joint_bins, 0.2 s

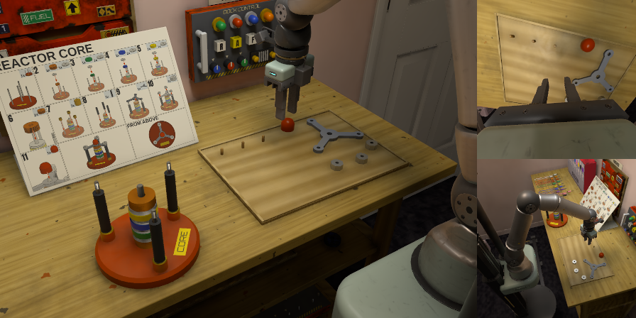R joints 3 20 9 109 -3 52 -10, 506 34 978, 0 1 -100, 28 -96 -1, 31. Torso joints 500. Base. Camera -211 582 1479, 70 -42 -58, -51 -86 1

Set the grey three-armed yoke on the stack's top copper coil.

138 137 118 122 130 124 132 72 128 128 128 128
